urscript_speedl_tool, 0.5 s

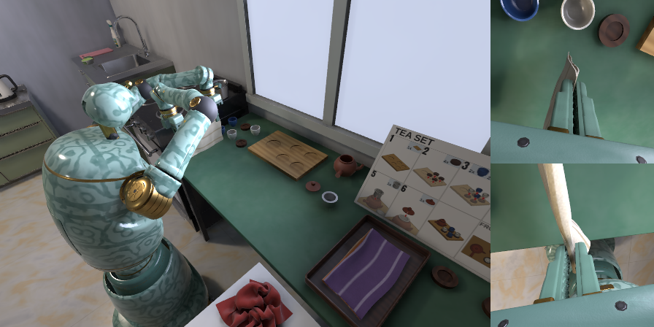R -356 580 911, 9 99 -8, 73 -12 -67, 9. L -211 581 1065, 10 99 -10, 74 -14 -66, 2. Base. Camera 1519, -8 64 77, 99 12 0

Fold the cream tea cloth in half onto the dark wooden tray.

speedl(in_tool([0.017, 0.081, -0.024, -0.40, 0.11, -0.42]), a=5) # right
rq_move(254) # right
speedl(in_tool([0.007, -0.009, -0.037, -0.39, 0.09, -0.41]), a=5) # left
rq_move(255) # left
set_base([0.000, 0.000, 0.000])
